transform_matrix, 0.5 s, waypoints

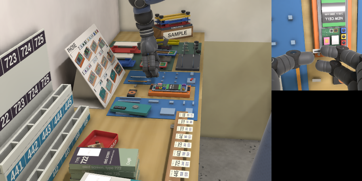R 853 -321 55, -19 -3 -98, -46 89 6, 6, tips 0 -16 159, 15 16 161, -15 9 159. Camera -144 774 657, 65 -64 -41, -71 -70 -4
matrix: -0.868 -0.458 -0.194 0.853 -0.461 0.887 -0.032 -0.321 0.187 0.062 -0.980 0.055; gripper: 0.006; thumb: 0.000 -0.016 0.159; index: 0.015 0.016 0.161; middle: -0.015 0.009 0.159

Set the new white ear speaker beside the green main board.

matrix: -0.858 -0.472 -0.202 0.838 -0.476 0.879 -0.033 -0.291 0.193 0.068 -0.979 0.033; gripper: 0.000; thumb: 0.000 -0.013 0.157; index: 0.015 0.011 0.159; middle: -0.015 0.009 0.160
